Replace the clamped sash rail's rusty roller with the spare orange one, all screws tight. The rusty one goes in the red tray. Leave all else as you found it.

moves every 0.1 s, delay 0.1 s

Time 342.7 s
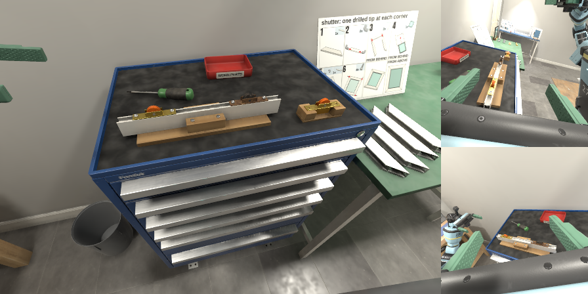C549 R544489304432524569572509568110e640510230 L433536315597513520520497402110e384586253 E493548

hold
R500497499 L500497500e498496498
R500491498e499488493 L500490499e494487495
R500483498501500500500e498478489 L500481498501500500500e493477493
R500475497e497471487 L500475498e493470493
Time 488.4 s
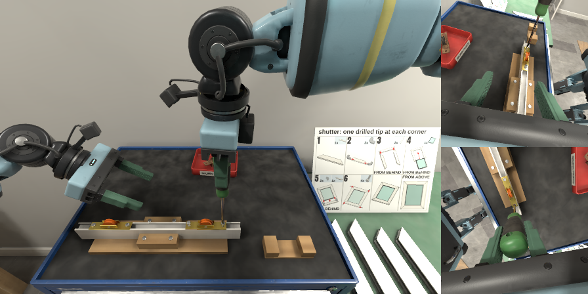C539 R503569311499600500525501597033e578511293 L461588318583556500500500400070e365561262 E500538

R500504500501560500500
R500504500500560499500e492482489
R500504500500560499500e491480487
R500504500500560499500e490481487
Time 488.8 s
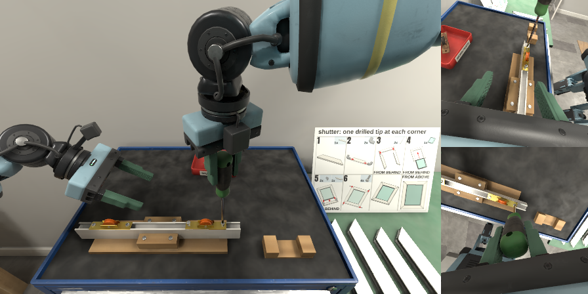C539 R503569311500600500591500541033e576503288 L461589318583556500500500400070e365561262 E500538

R500504500500560499500
R500504500501560499500
R500504499501559499500
R500503500500555499500
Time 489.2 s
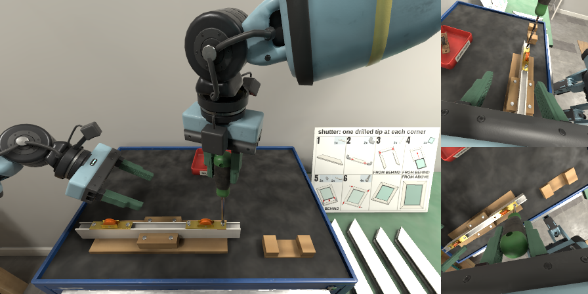C539 R503569311500600500589500454033e571495283 L461589319583556500500500400070e365561262 E500538

R500499500500535500500
R500495500500508500500e500499499
R500492500500477500500e511510509
R500493500500453500500
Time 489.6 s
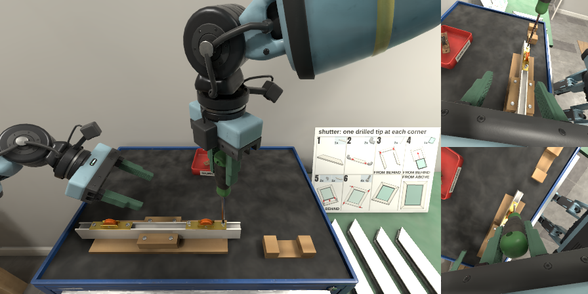C539 R503567311501600500568500427033e569491279 L461589318583556500500500400070e365561262 E500538

R500497500500443501500
R499499500500442501500
R500501500499441500500
R500500500499441500500e506517512
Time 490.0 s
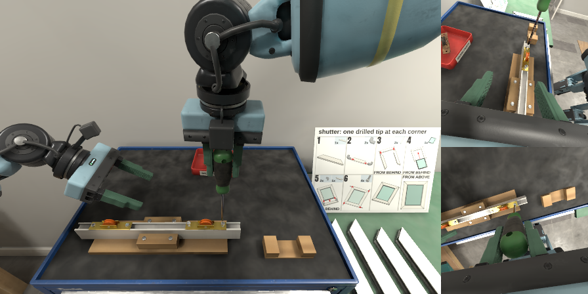C539 R503566311500600501600500503033e574499285 L461588318583556500500500400070e365561261 E500538

R500500500499441501500
R499500500500441501500
R500501500500441501500
R500500500500441500500e503516509
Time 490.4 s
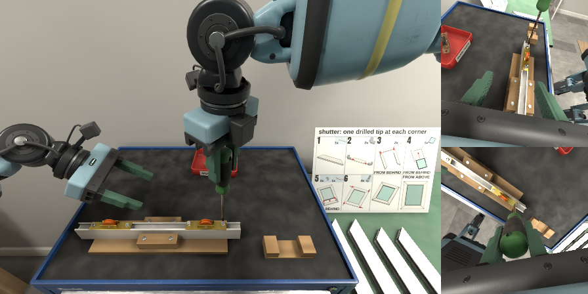C539 R503566311499600500560500580033e577507291 L461588318583556500500500400070e365561261 E500538

R500500500499441500500
R499500500499441500500e500515508
R500501500499444501500e501508504
R500500500500447501500
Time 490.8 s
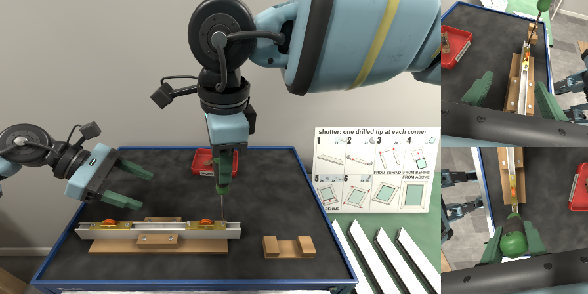C539 R503566311499600499476500597033e578514295 L461588318583556500500500400070e365561261 E500538

R500500499500446500500
R500501499500444500500
R500500500499442500500e499513506
R500500501499441500500
